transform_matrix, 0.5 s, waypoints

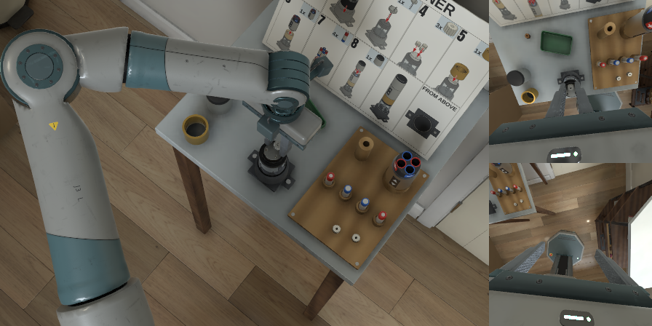R 399 -20 330, 0 0 -100, 0 -100 0, 128. L 470 478 113, 0 0 -100, 34 -94 0, 23. Camera 202 125 1253, 16 29 -94, 87 -50 -1
right matrix: 1.000 0.000 -0.002 0.399 0.000 -1.000 -0.001 -0.020 -0.002 0.001 -1.000 0.330; gripper: 0.128
left matrix: 0.940 0.340 0.003 0.470 0.340 -0.940 0.002 0.478 0.003 -0.001 -1.000 0.113; gripper: 0.023

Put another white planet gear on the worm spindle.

right matrix: 1.000 0.000 -0.001 0.398 0.000 -1.000 0.000 -0.020 -0.001 0.000 -1.000 0.330
left matrix: 0.984 0.176 0.004 0.480 0.176 -0.984 0.000 0.416 0.004 0.001 -1.000 0.127; gripper: 0.030
